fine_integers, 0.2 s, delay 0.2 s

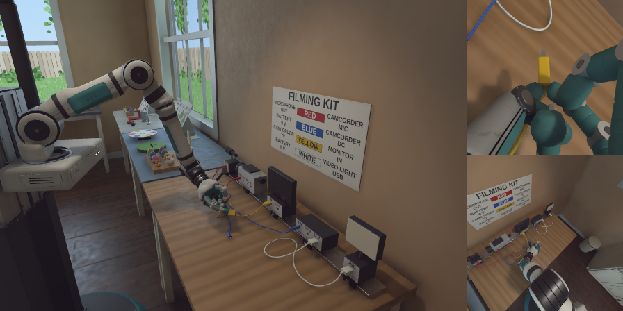R 659 -30 88, 56 -70 -44, -83 -46 -32, 22, tips 0 24 109, 26 -8 108, 7 5 142, 16 -19 81, -8 -5 142. Base. Camera 626 -966 649, 6 94 -34, 100 -7 -2
65925,-3039,8792,19809,-14435,14787,2187,0,2374,10933,2609,-817,10805,682,513,14222,1574,-1882,8097,-770,-496,14202,0,0,0

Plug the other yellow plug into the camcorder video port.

67373,5256,8434,21877,-6670,15274,2201,0,2804,10037,2616,-819,10797,-477,-547,13179,1261,-1724,9298,592,304,13140,-5,-3,1
